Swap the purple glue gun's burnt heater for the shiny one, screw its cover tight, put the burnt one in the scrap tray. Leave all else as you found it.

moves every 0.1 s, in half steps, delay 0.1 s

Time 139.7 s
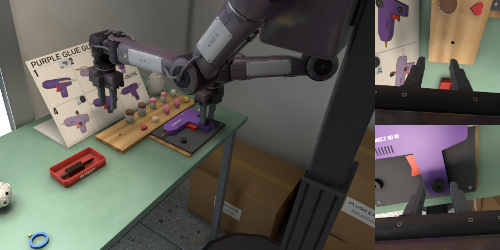C533 R526660511500600500563500578040e603591487 L441644498500600500582500442040e508581437

R486496483500402500500e513504531
R488498482500396500500
R488498482498394501500
R486498480498394501500
R485500481500394500500
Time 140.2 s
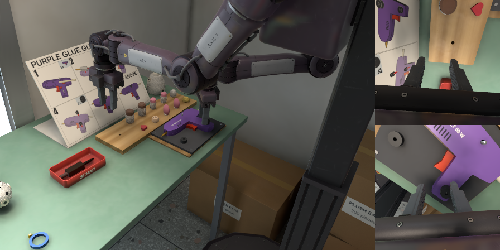C533 R522659507500600500474500597040e607592496 L441644498500600500582500442040e508581437

R485498481500394500500
R486498483498396501500
R486498483498396501500
R486500480500396500500
R486500480499396498500
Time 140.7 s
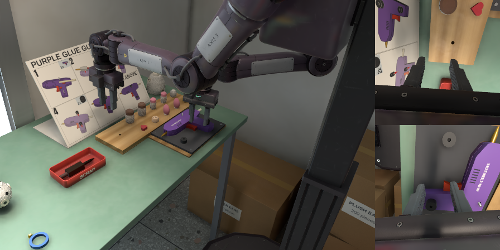C533 R517659502500600501404500528040e607592499 L441644498500600500582500442040e508581437

R486498483497394500500
R486498483498396501500
R486498480500396500500
R486498483500394500500
R486498483498396501500
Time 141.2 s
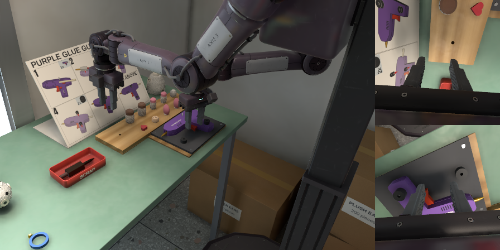C533 R513659497500600501426501433040e604593502 L441644498500600500582500442040e508581437

R486500480498396501500
R485500481500396500500
R486500483500396500500
R486498483500394500500e456496513
R486498483499394498500e451494517
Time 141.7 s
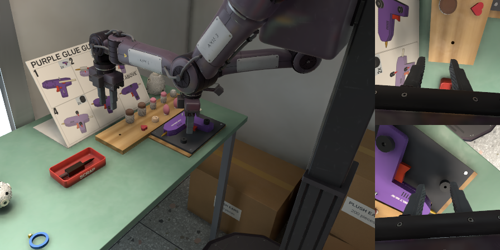C533 R509659492500600500517500401040e597592504 L441644498500600500582500442040e508581437

R486498483499402498500
R489498483500412500500
R493498488500436500500
R499498496500472500500
hold
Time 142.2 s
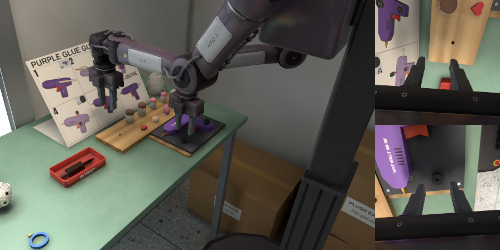C533 R505659488500600500581500442040e586591508 L441644498500600500582500442040e508581437

hold
hold
hold
R500516500500500500500
R501530502
R503536503
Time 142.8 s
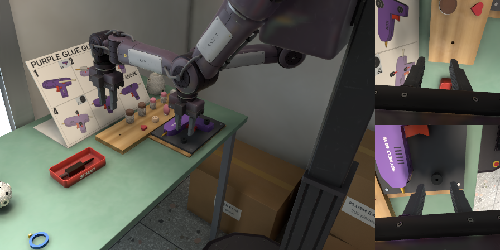C533 R505661488500600500582500442040e586590509 L441644498500600500582500442040e508581437

R501534502
R503528500
R503522500
R502512499
hold
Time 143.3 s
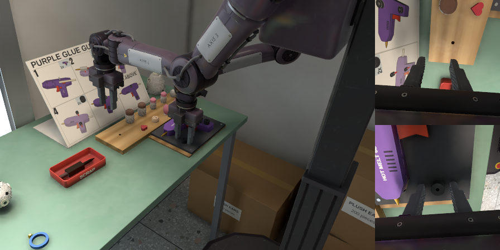C533 R505669489500600500582500442040e583589514 L441644498500600500582500442040e508581437

hold
R503498500498500501472
hold
R503500500500500500500
hold
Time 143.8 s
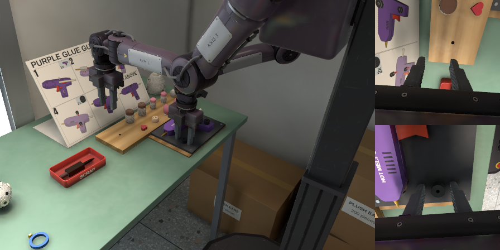C533 R505670489500600500582500442035e584589514 L441644498500600500582500442040e508581437

hold
R502498499
R502496499500498500500
R502482499500488500500
R502466499500472500500
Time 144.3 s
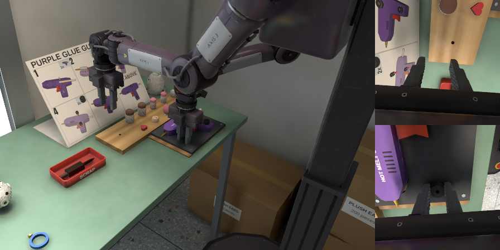C533 R505669489500600500583500444022e584589514 L441644498500600500582500442040e508581437

R502460499500438500500
R501462502500408500500
R502468512500396500500
R501478520499392498500
R500488531500392497500
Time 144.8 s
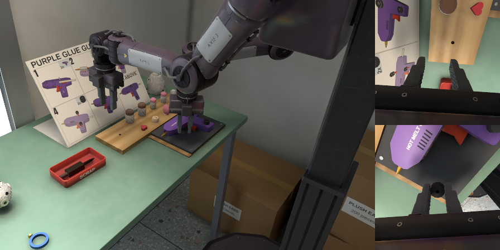C533 R505660490499600500599501514022e579587518 L441644498500600500582500442040e508581437

R499496540502394499500
R500498541500394500500
R500498541498394501500
R499498540497394500500e483470545
R499498540499392498500
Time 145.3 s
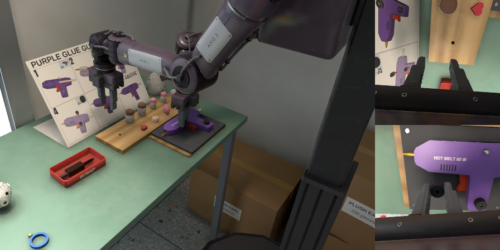C533 R504659501500600500539500592022e572579532 L441644498500600500582500442040e508581437

R499498540500392500500
R497498541500394500500
R498498538500394500500
R499498540500392500500
R499498540498392501500
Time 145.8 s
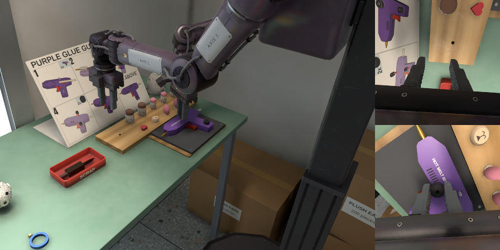C533 R503659511500600500450500586022e567569543 L441644498500600500582500442040e508581437

R499498540498394501500
R499498540500394500500
R498498538500396500500e472448523
R497498528500418500500e457432520
R498496520500442500500e442414511
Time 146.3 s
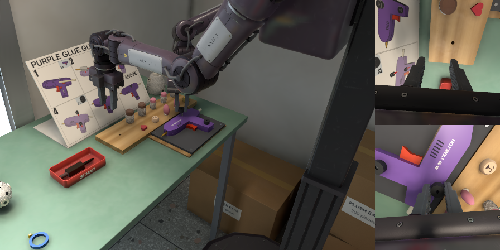C533 R502659523500600500400500495022e563558551 L441644498500600500582500442040e508581437

R500496516500454500500e435408499
R503498513500470500500e455436493
hold
R504498499500498500500
hold
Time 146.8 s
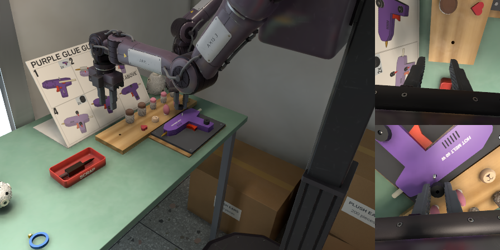C533 R502659526500600500406500466022e552540553 L441644498500600500582500442040e508581437

hold
hold
R508502488
R515504480
R513510481
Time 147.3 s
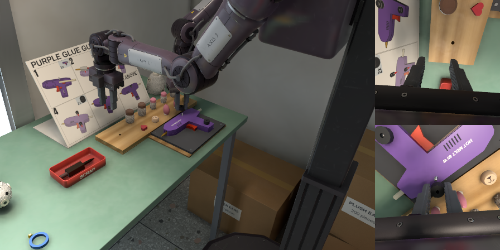C533 R503660525500600500406500466022e552540553 L441644498500600500582500442040e508581437

R506516492
R503518497
R502516499
R502510499
hold
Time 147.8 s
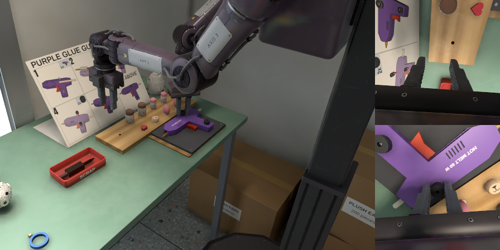C533 R504664523500600500406500466022e552543551 L441644498500600500582500442040e508581437

hold
R502500499500550500500
R503500500500600500500
R503500500500616500500
R503500500500618500500
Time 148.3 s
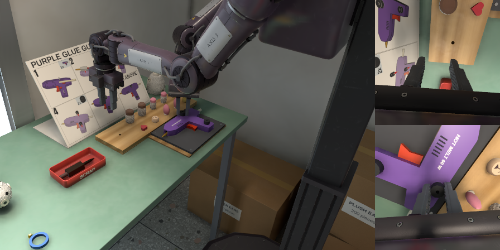C533 R504664523500600500401500514022e554547552 L441644498500600500582500442040e508581437

R503500500500618500500
R503500500500618500500
R503500500500618500500
R503500500500618500500
R504500499500618500500
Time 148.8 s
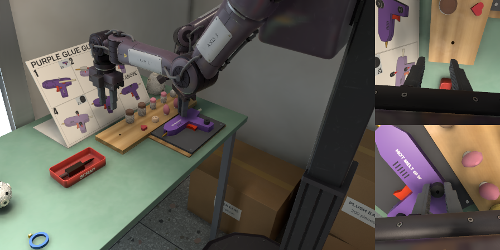C533 R504664523500600500470500595022e562556551 L441644498500600500582500442040e508581437

R504500499500618500500
R504500499500616500500
R504500499500616500500
R504500499500618500500
R503500497500618500500
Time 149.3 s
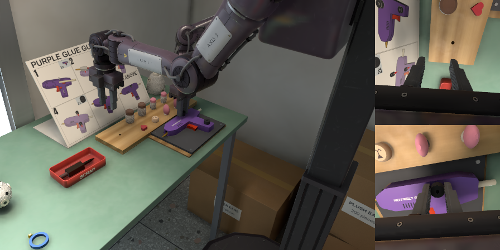C533 R504664523500600500573500569022e568564549 L441644498500600500582500442040e508581437

R503500497500616500500
R503500497500616500500
R502500499500618500500
R502500499500618500500
R502500499500616500500
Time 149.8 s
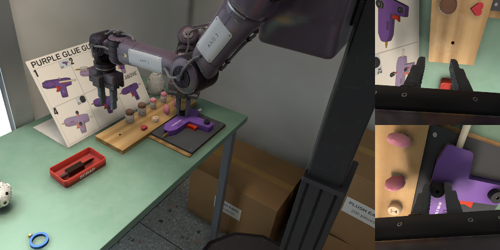C533 R504664523500600500593500464022e574572544 L441644498500600500582500442040e508581437

R500500497500616500500
R500500497500618500500
R500500497500618500500
R500500497500616500500
R500500497501616502500
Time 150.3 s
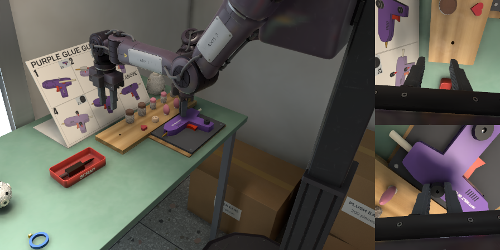C533 R504664524500600500508500400022e579580535 L441644498500600500582500442040e508581437

R500500497501618502500
R500498497500618500500
R500498497500618500500
R502498499500618500500
R502498499500616500500
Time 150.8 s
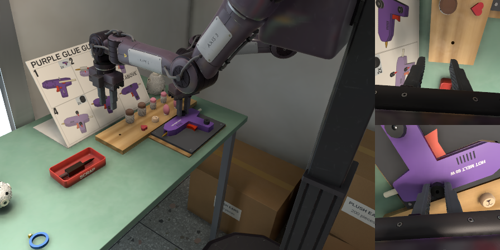C533 R504664523500600500414500450022e585588522 L441644498500600500582500442040e508581437

R502498499500616500500
R502498499500618500500e507510468
R502498499502618499500
R503498500502616499500
R503498500500616500500
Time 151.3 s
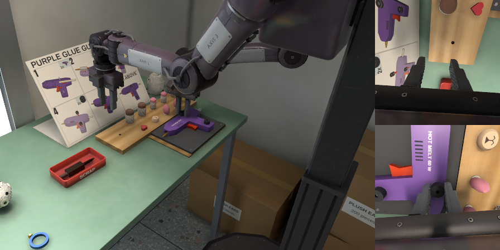C533 R504664523500600500417500556022e590591511 L441644498500600500582500442040e508581437

R503498500500616500500
R503498500500614500500
R502498499500612500500
R502498499500608500500e478496467
R503498497500572500500
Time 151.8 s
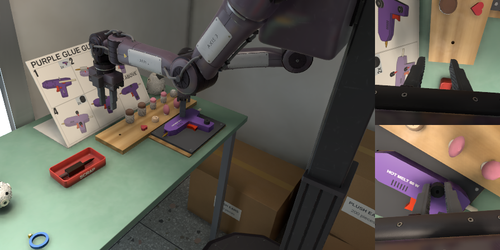C533 R504664524500600500511500599022e591592503 L441644498500600500582500442040e508581437

R503498497500528500500
hold
hold
R504498499500498500512
hold
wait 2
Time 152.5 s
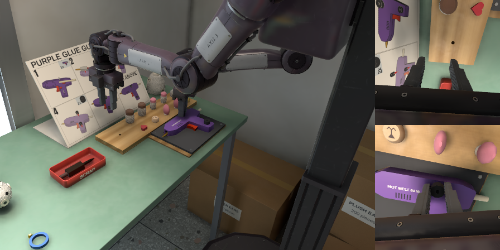C533 R504664523500600500534500594022e589592499 L441644498500600500582500442040e508581437

hold
hold
R497496500500480500500e486498499
R497498500500436500500
R499498498500398500500
